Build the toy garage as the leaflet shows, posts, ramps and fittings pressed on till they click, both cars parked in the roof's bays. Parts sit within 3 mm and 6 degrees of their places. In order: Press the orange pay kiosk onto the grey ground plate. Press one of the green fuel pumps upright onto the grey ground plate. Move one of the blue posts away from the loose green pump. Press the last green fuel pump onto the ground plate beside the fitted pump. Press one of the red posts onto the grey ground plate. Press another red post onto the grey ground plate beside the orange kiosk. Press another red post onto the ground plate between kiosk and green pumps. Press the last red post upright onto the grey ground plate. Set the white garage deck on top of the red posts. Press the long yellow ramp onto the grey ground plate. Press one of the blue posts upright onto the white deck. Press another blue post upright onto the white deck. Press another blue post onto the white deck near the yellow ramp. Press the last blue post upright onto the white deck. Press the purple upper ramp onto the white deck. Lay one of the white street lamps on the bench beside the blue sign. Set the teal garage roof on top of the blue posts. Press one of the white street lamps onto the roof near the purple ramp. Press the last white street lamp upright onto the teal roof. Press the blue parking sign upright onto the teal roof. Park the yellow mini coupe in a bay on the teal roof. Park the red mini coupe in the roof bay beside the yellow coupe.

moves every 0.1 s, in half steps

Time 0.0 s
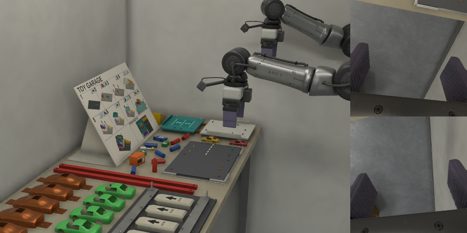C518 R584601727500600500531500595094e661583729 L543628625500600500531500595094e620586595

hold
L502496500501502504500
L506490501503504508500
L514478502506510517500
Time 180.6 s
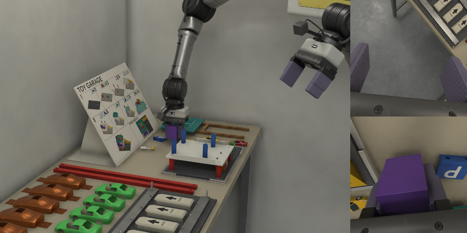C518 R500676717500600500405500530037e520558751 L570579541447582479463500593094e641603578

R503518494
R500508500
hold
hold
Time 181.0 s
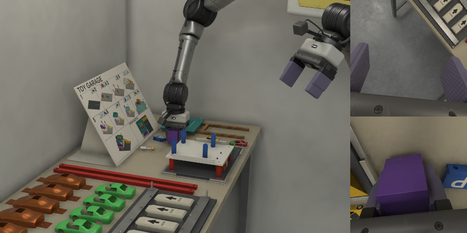C518 R500679716500600500405500530037e521561750 L570579541447582479463500593094e641603578

hold
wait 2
R500504502
R502508502
R502510502
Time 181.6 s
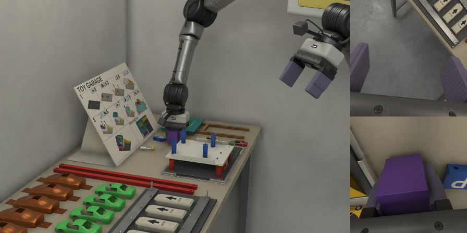C518 R500679716500600500405500530037e521562749 L570579541447582479463500593094e641603578

R502508500
R500508500
R500506500500500502500
R500504500
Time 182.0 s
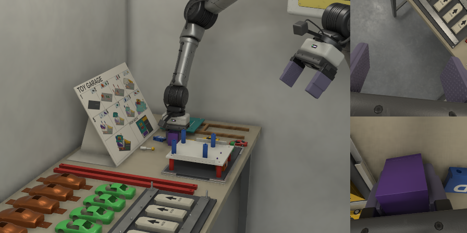C518 R500681716500600500405500530037e522563749 L570579541447582479463500593094e641603578

hold
R500500500500500500500
hold
R500500500500500500510
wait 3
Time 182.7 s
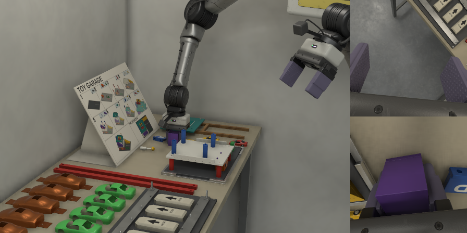C518 R500681716500600500405500530039e522563749 L570579541447582479463500593094e641603578

hold
hold
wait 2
R500494500
R500484502
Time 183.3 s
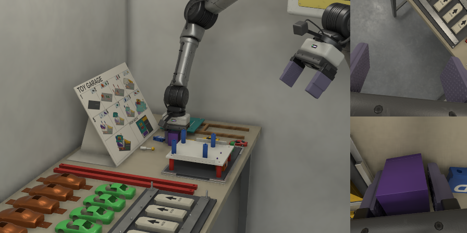C518 R500681716500600500405500530047e522563749 L570579541447582479463500593094e641603578

R501466508
R504452517
R505446521
R505446521498500500503
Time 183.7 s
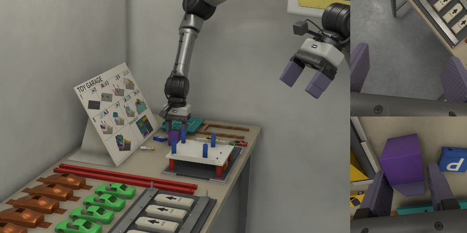C518 R501671719500600500405499530047e520554754 L570579541447582479463500593094e641603578

R504460517
R503474510
R501488504
hold
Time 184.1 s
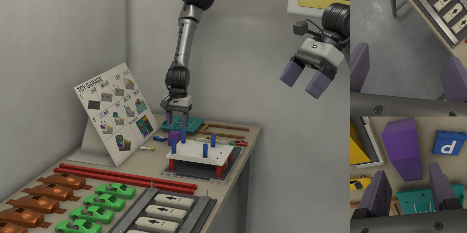C518 R502665722500600500405500530050e519547757 L570579541447582479463500593094e641603578

hold
hold
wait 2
R500512496
R499524492
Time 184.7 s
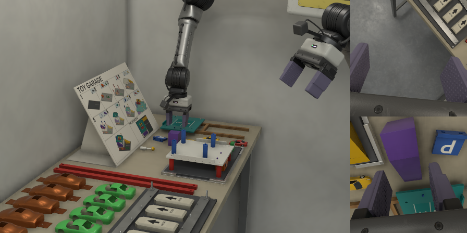C518 R502666722500600500405500530050e519548757 L570579541447582479463500593094e641603578

R499540488
R498548488
R499546490
R499536496
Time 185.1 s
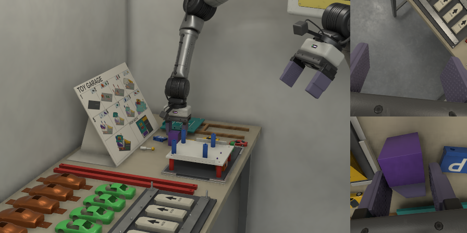C518 R502675719500600499405500530050e521557753 L570579541447582479463500593094e641603578

R500524500
R500516500
hold
hold
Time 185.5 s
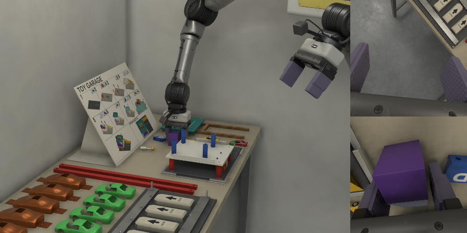C518 R501679719500600499405500530050e522561751 L570579541447582479463500593094e641603578

R500500500502500498460
R500500500502500498460
R500500500500500500460
hold
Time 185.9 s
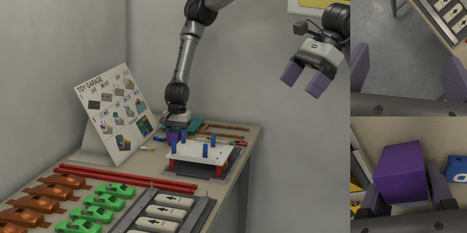C518 R501679719500600500405500530042e522561751 L570579541447582479463500593094e641603578

R500500500500500500460
R500500498500500500490
R500500498500500500490
R500500500500500500490
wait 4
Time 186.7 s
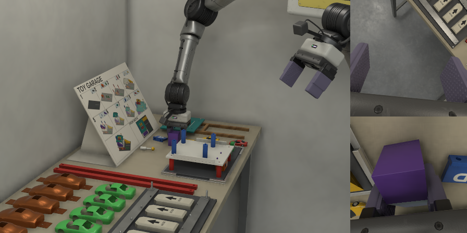C518 R501679719500600500405500530037e522561751 L570579541447582479463500593094e641603578

R500490500
R500478500
R500460502
R500444502
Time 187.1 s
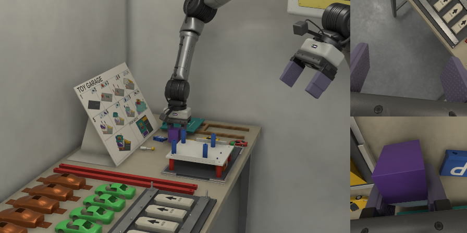C518 R502675719500600500405500530037e521557753 L570579541447582479463500593094e641603578

R500428500
R500418498
R502416496
R505422489
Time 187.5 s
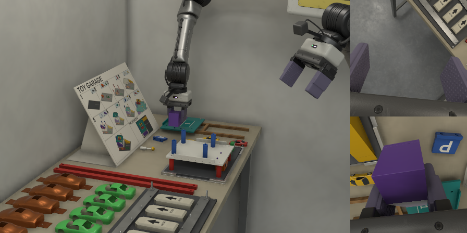C518 R502657719500600500405500530037e518541758 L570579541447582479463500593094e641603578

R516438468
R527454447
R542474423
R550488403
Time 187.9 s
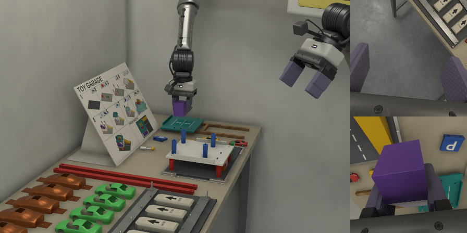C518 R507647708500600500405500530037e516537759 L570579541447582479463500593094e641603578

R555496394
R556498392
R556498390
R556496390
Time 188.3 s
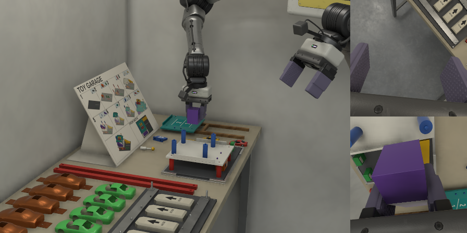C518 R519646684500600500405500530037e518554752 L570579541447582479463500593094e641603578

R556496390
R555498394e511584429
R553506402e511576425
R545514415
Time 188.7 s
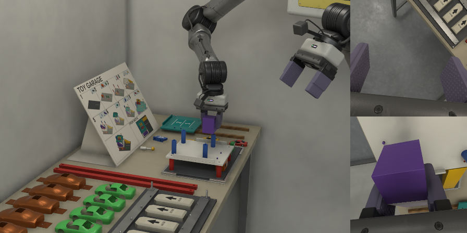C518 R531646661500600500405500530037e520573737 L570579541447582479463500593094e641603578

R532530437
R521546460
R510556483
R504554497
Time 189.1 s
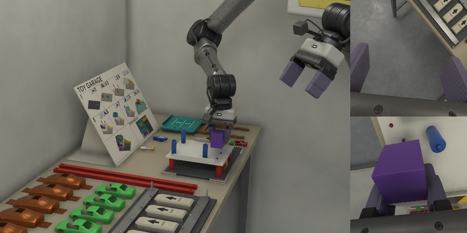C518 R536655651500600500405500530037e525583727 L570579541447582479463500593094e641603578

R500540502
R500524500
R498510500
hold
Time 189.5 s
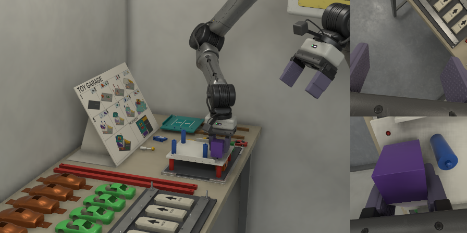C518 R536661651500600500405500530037e527585726 L570579541447582479463500593094e641603578

hold
hold
R502504500502500500500
R504508502
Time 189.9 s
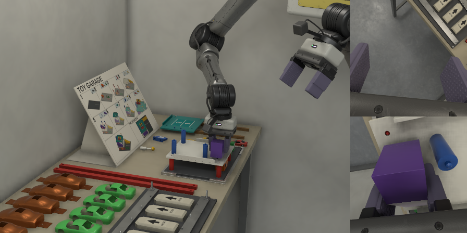C518 R536661651500600501405500530037e527585726 L570579541447582479463500593094e641603578

R504506500
R502504500
R500506500
R500508500
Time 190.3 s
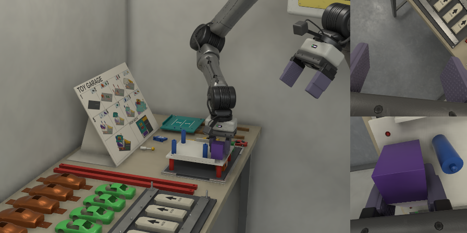C518 R537663651500600501405500530037e527585725 L570579541447582479463500593094e641603578

R500512500
R500516500
R500524502
R500530502
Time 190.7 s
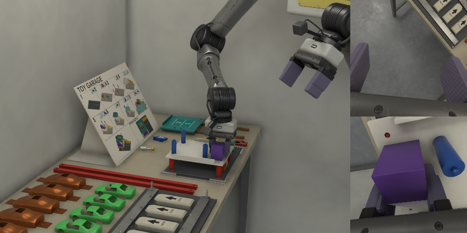C518 R537664651500600501405500530037e528586725 L569579541447582479463500593094e641602579

R500532502
R500528502
R500516502
R500504502
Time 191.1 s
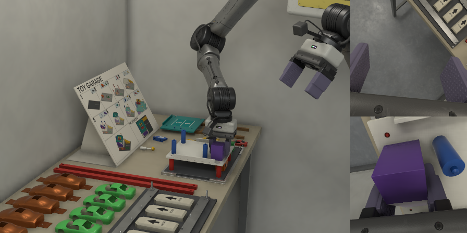C518 R537664651500600500405500530037e528586725 L570579541447582479463500593094e641603579

R500502500
R500502500
hold
hold
R500502500502500500510
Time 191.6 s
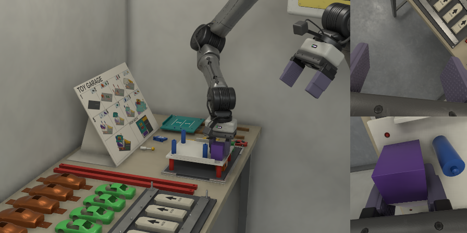C518 R537664651500600500405500530037e528586725 L570579541447582479463500593094e641603578

L500500500
hold
hold
hold
hold
